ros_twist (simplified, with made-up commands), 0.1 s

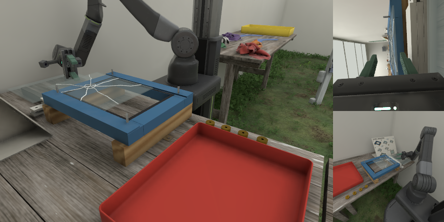R 481 -211 107, 36 93 -6, 0 -7 -100, 52. Base. Camera 905 496 336, -73 -51 -46, -58 82 1

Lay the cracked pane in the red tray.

twist: {linear: {x: 0.014, y: 0.040, z: 0.001}, angular: {x: 0.00, y: 0.00, z: 0.00}}
gripper: {position: 0.052}
cmd_vel: {linear: {x: 0.000, y: 0.000}, angular: {z: 0.00}}
